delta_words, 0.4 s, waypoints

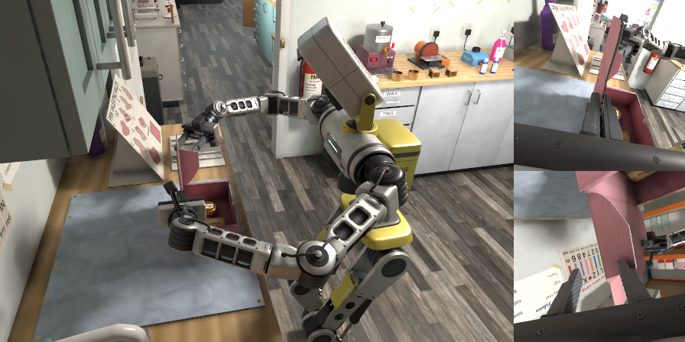R -219 657 1133, -40 22 -89, 91 0 -41, 50. L -195 658 887, -19 21 96, 98 -1 19, 2. Base. Camera 842, 0 55 84, 100 -1 0

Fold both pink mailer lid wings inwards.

R left 3 down 1 near 33 ccw 23 open 2 L down 1 tipaway 0 close 2 B500500500
